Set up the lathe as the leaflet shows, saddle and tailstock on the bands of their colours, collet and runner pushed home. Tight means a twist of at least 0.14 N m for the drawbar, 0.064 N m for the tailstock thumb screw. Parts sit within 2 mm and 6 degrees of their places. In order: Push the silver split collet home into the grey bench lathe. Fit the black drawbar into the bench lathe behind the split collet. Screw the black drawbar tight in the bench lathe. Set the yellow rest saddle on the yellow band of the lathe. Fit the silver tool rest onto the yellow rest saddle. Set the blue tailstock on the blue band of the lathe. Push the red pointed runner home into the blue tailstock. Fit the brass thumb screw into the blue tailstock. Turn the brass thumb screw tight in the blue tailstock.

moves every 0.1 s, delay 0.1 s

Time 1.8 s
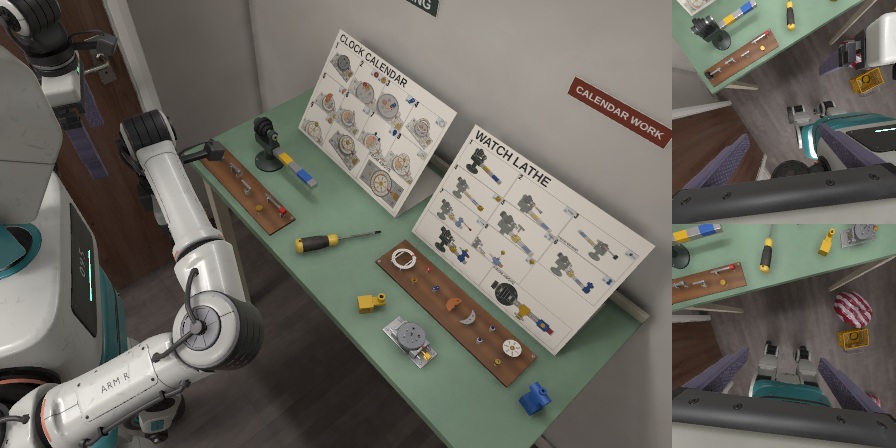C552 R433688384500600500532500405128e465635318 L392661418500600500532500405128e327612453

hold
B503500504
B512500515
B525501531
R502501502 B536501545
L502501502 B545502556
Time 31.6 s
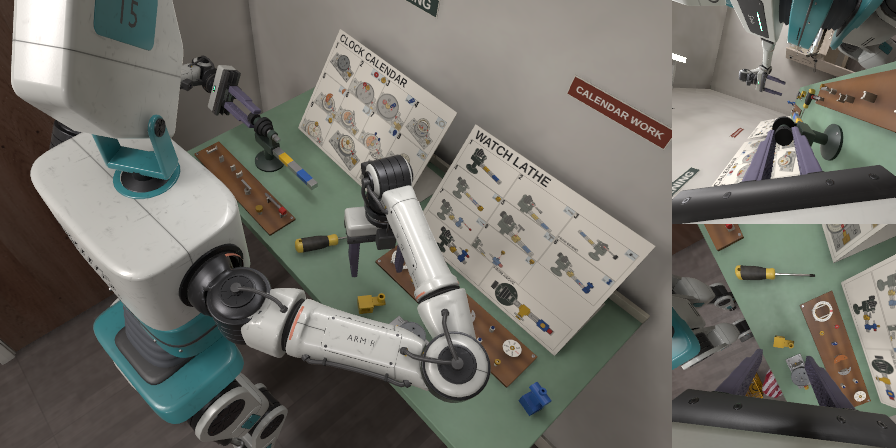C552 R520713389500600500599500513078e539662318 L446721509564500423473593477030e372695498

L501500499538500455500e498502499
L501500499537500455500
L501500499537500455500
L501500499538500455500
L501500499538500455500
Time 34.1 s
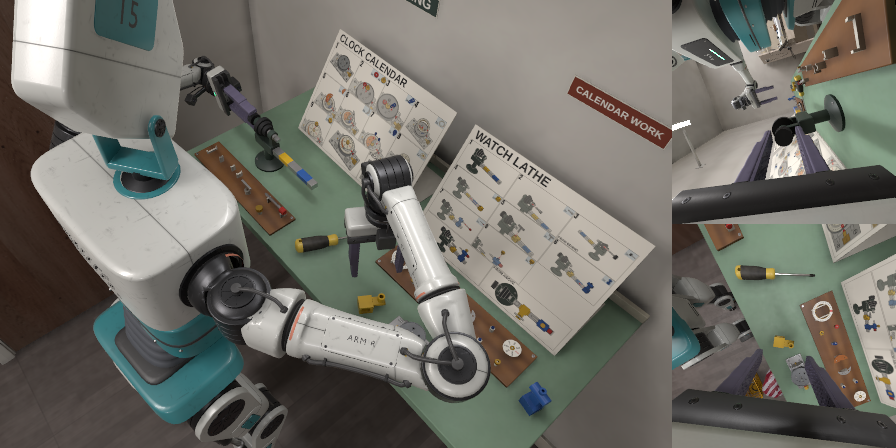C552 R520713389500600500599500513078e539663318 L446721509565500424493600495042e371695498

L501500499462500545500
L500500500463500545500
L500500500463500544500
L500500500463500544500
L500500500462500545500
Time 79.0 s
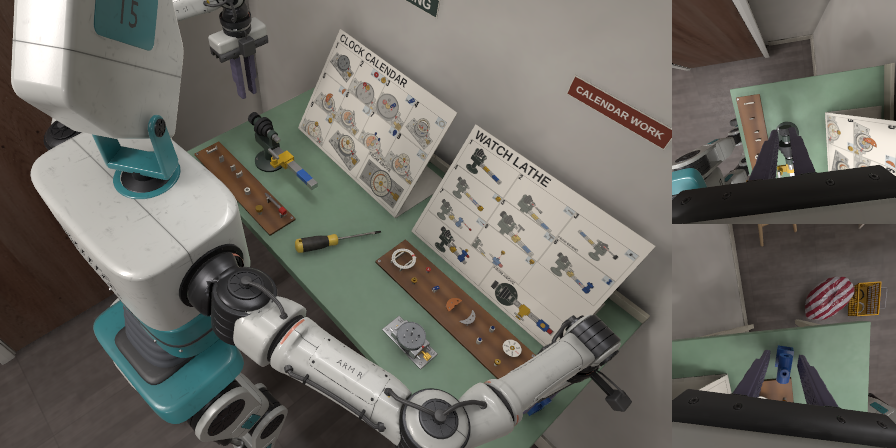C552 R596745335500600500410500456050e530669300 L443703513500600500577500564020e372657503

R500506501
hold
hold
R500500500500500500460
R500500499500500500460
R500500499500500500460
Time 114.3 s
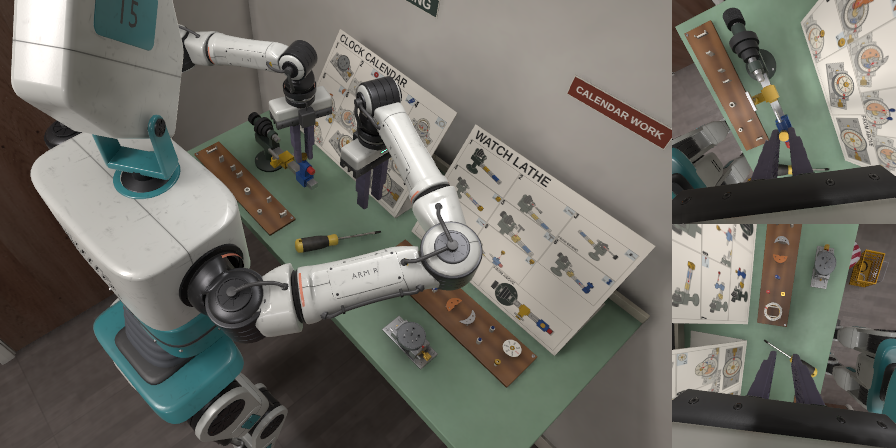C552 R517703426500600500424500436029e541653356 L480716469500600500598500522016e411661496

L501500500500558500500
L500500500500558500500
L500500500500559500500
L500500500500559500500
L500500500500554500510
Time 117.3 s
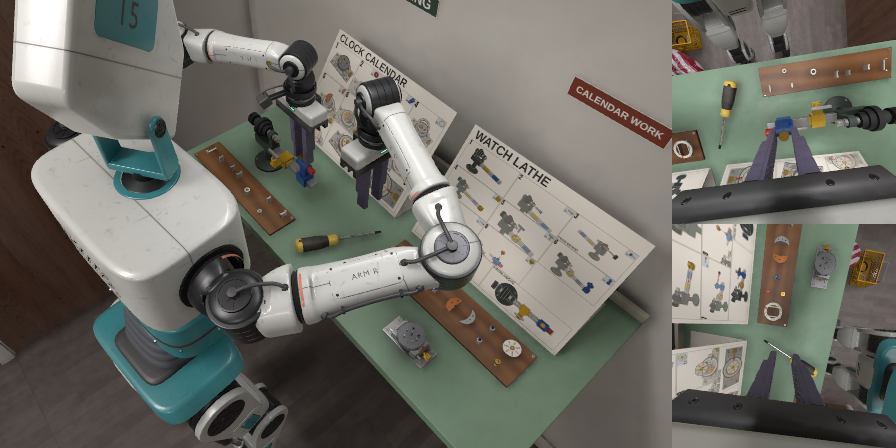C552 R517703426500600500424500436029e541653356 L480716469500600500427500569026e411659496

L500499500500442500500
L500500500500442500500
L500500500500446500474
L500500499500466500500
L500500500500487500500
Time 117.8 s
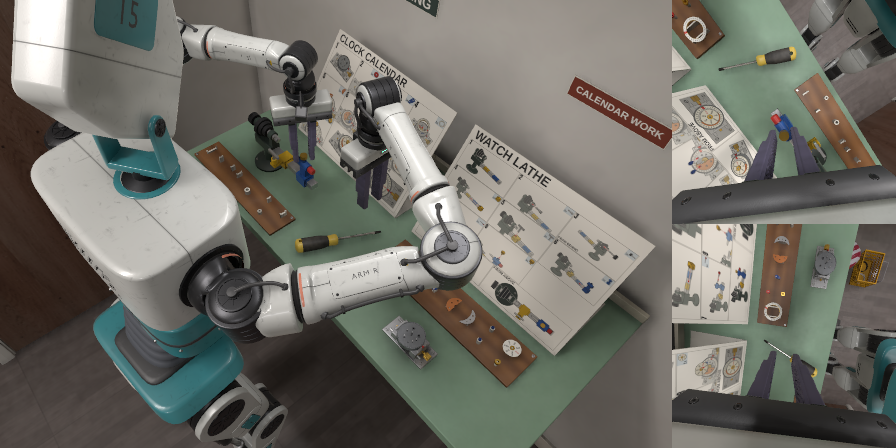C552 R517703426500600500424500436029e541653356 L480716469500600500405500468026e410656496

hold
hold
hold
hold
L500500500500524500500
L500500500500548500500
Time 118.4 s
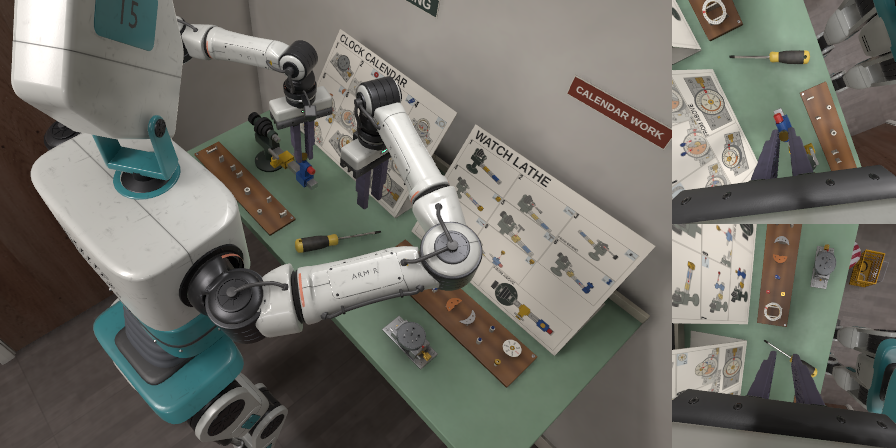C552 R517703426500600500424500436029e541653356 L480716469500600500404500471016e410656496

L500500500500556500500
L500500500500557500500
L500500500500557500500
L500500500500557500500
L500500500500557500500
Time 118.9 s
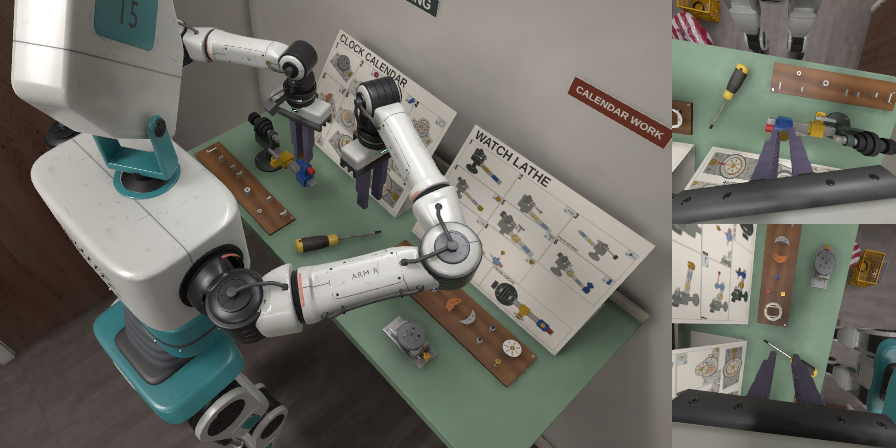C552 R517703426500600500424500436029e541653356 L480716469500600500422500562016e411658496

L500500500500557500500
L500500500500557500500
L500500500500557500500
L500500500500557500500
L500500500500557500500
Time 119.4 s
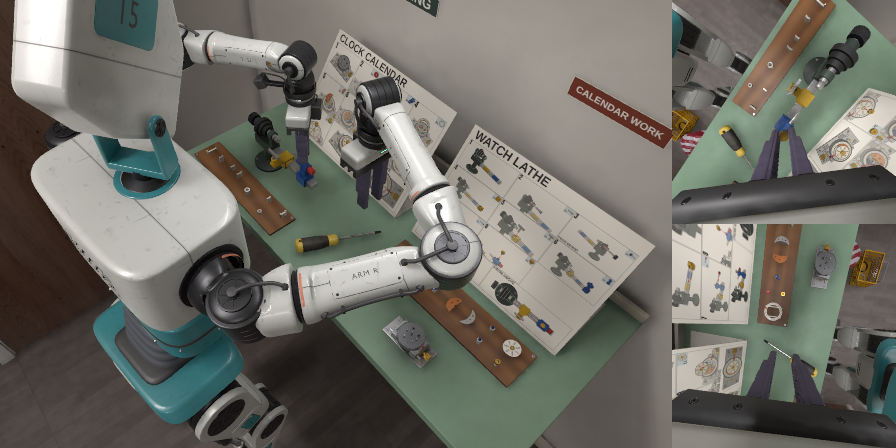C552 R517703426500600500424500436029e541653356 L480716469500600500529500596016e411660496

L500500500500557500500
L500500500500557500500
L500500500500558500500
L500500500500558500500
L500500499500557500500
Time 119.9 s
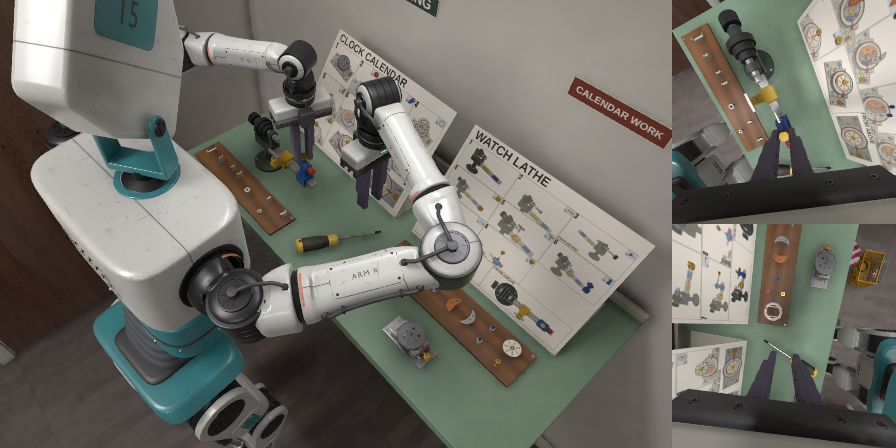C552 R517703426500600500424500436029e541653356 L480716469500600500596500529016e411661497

L500500499500557500500
L500500500500557500500e502497499
L500500500500557500500
L500500500500557500500
L500500500500554500500
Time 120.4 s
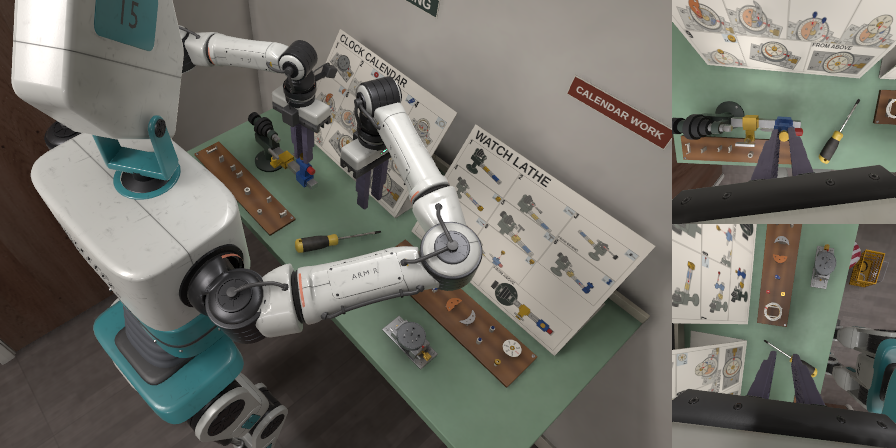C552 R517703426500600500424500436029e541653356 L480716469500600500571500430017e411661496

L500500500500541500500
L500500500501524500500
L500500500501511500500
L500500500500504500500
hold
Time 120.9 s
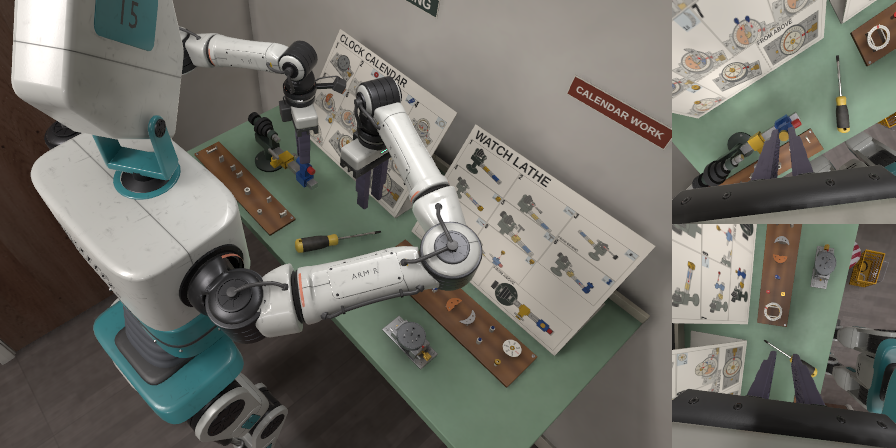C552 R517703426500600500424500436029e541653356 L480716469500600500526500404016e411662496

hold
L500500500500500500510
hold
hold
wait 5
L500492500
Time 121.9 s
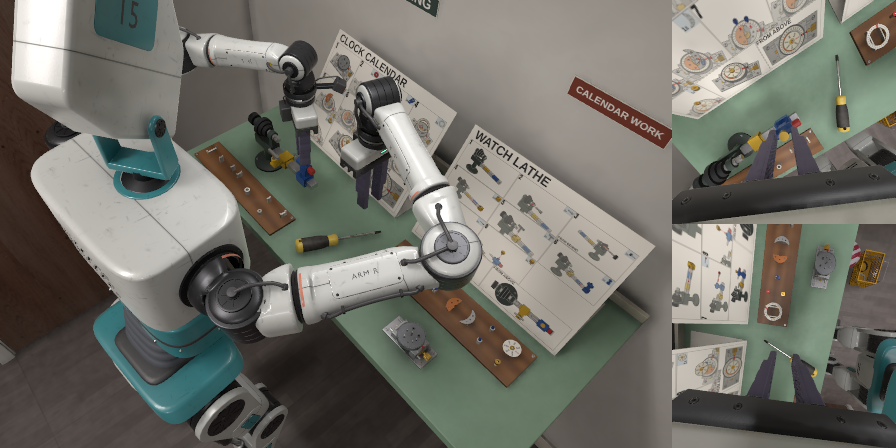C552 R517703426500600500424500436029e541653356 L480716469500600500526500403026e411662496

L499484498
L494480490e498480499
L488480480e496477499
L481481471e496482499
L477484465
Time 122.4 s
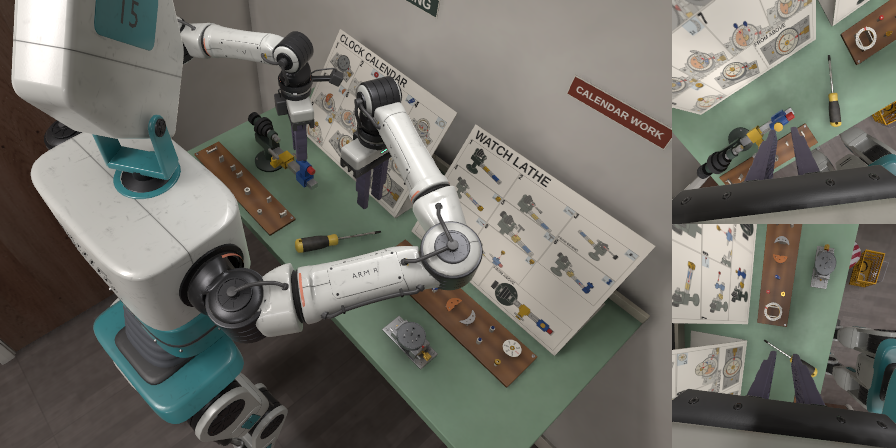C552 R517703426500600500424500436029e541653356 L478708465500600500526500403026e410655496

L479487467e499487498
L483490473e498482497
L488493481e498485497
L493496489e499492498
hold
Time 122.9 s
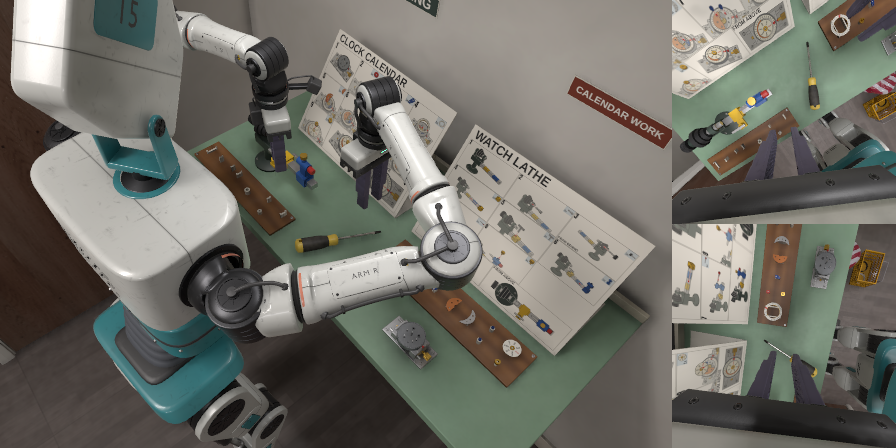C552 R517703426500600500424500436029e541653356 L468701449501600501526501403026e409647495

L500500499
hold
hold
hold
hold
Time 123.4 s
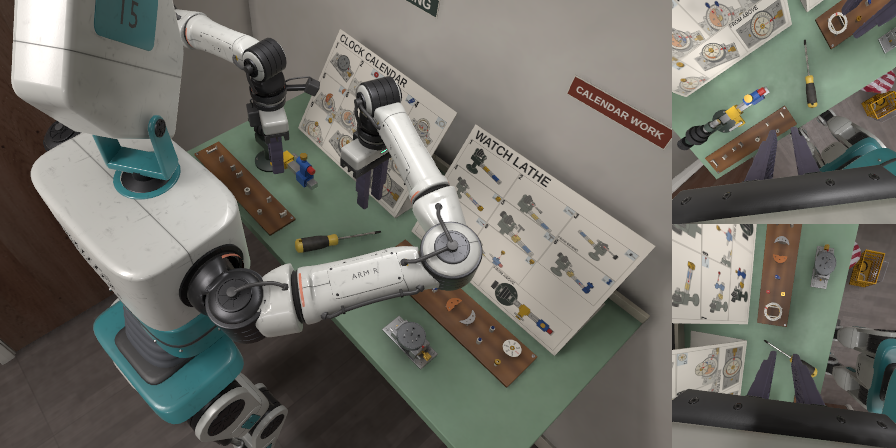C552 R517703426500600500423500436029e541653356 L467701448500600500526500403026e409646495

hold
hold
hold
hold
hold
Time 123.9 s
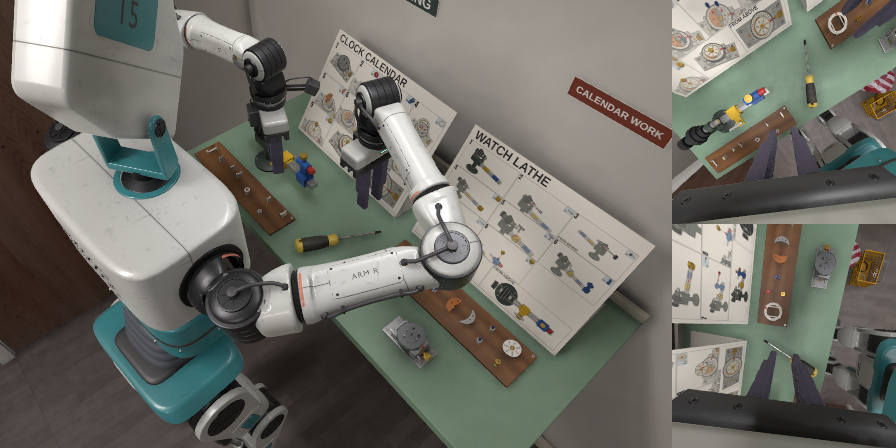C552 R517703426500600500424500436029e541653356 L467701448500600500526500403026e409646495

done
